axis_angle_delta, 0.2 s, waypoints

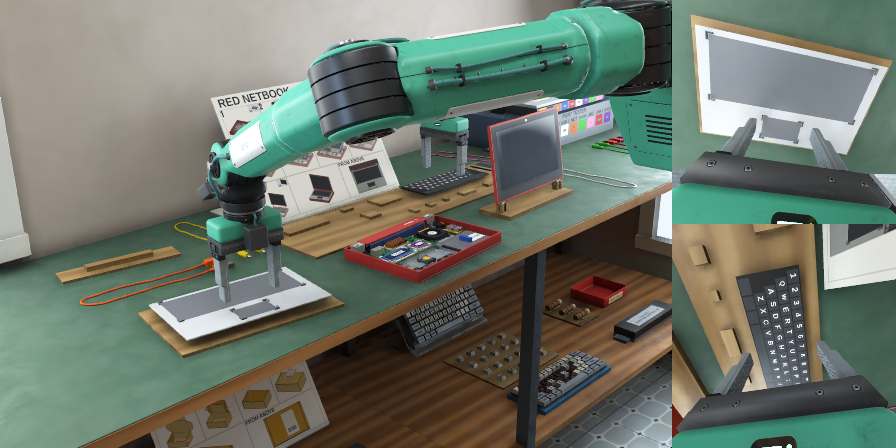R 749 -188 51, 0 0 -100, 100 1 0, 94. L 515 566 56, 0 -1 -100, -14 -99 1, 79. Base. Camera -462 1257 582, 70 -63 -34, -68 -73 -3

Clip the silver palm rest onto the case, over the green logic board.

right position: 0.0 0.3 0.1; rotation: -0.99 -0.17 0.00 0.2
left position: 0.0 0.3 -0.2; rotation: -0.92 0.40 -0.05 0.2
base: 0.0 0.1 -0.1
